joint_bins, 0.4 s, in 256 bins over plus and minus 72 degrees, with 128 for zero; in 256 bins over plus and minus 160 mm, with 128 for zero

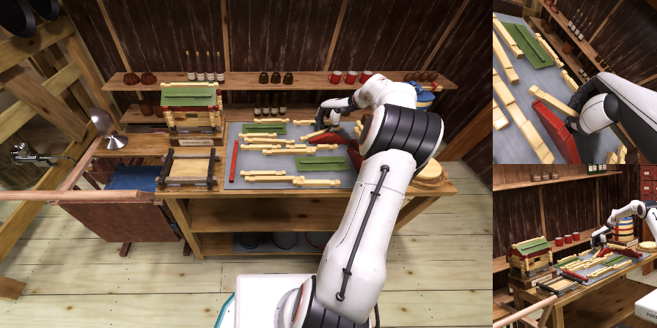R joints 25 41 70 21 58 -84, 769 -211 35, 0 0 -100, 92 40 0, 16, tips 21 48 177, 34 85 178, 9 86 178, -14 57 94, -30 56 85. Torso joints 369. Base. Camera 21 155 634, 67 0 -74, -1 -100 0

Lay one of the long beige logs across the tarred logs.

128 128 128 128 128 128 1 129 138 124 128 125 126 128 124 126 128 128 126 128 128 126 128 128 128 128
